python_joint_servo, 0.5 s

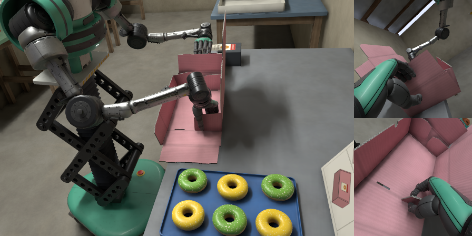R joints 34 25 -25 82 61 -88 -67, 491 -161 824, 1 -11 -99, 4 99 -11, 24, tips 15 42 122, 21 54 121, 2 108 126, -12 109 120, -28 79 109. L joints 19 26 0 78 109 -95 -87, 441 181 908, 1 -72 -69, -1 69 -72, 45, tips 14 -17 124, 21 -76 125, 4 -77 126, -12 -77 121, -28 -78 110. Torso joints 294. Base. Camera 625 -989 1442, -21 80 -56, 98 19 -10
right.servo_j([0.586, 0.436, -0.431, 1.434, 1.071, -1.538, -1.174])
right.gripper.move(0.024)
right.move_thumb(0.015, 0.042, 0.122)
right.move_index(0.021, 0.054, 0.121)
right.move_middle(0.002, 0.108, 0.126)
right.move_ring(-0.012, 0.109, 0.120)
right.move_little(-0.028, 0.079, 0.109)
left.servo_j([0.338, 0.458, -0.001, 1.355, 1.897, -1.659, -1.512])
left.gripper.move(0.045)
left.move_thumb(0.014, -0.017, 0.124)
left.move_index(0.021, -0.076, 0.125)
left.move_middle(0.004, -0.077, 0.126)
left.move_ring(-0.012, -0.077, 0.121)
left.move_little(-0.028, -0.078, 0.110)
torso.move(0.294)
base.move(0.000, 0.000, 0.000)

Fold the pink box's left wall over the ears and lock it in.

right.servo_j([0.595, 0.427, -0.456, 1.406, 1.045, -1.538, -1.170])
right.gripper.move(0.009)
right.move_thumb(0.018, 0.054, 0.118)
right.move_index(0.021, 0.046, 0.118)
right.move_middle(0.002, 0.111, 0.125)
right.move_ring(-0.012, 0.110, 0.120)
left.servo_j([0.343, 0.407, -0.103, 1.391, 1.804, -1.540, -1.508])
left.move_thumb(0.015, -0.017, 0.124)
left.move_middle(0.004, -0.077, 0.125)
left.move_little(-0.028, -0.079, 0.110)
